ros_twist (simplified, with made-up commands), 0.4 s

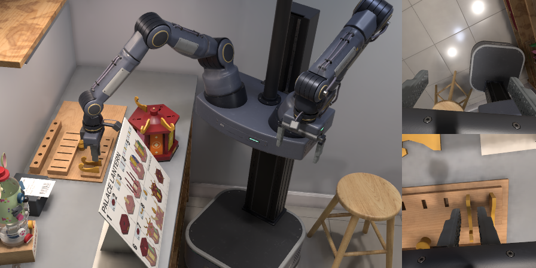R 534 -371 68, 0 0 -100, 86 51 0, 22. L 344 284 310, 0 0 -100, 0 -100 0, 110. Base. Camera 1508 696 1292, -66 -43 -62, -58 82 5

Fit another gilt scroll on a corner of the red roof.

right_twist: {linear: {x: 0.000, y: 0.001, z: -0.067}, angular: {x: 0.00, y: 0.01, z: 0.00}}
right_gripper: {position: 0.000}
left_twist: {linear: {x: 0.000, y: 0.000, z: 0.000}, angular: {x: 0.00, y: 0.00, z: 0.00}}
left_gripper: {position: 0.110}
cmd_vel: {linear: {x: 0.000, y: 0.000}, angular: {z: 0.000}}
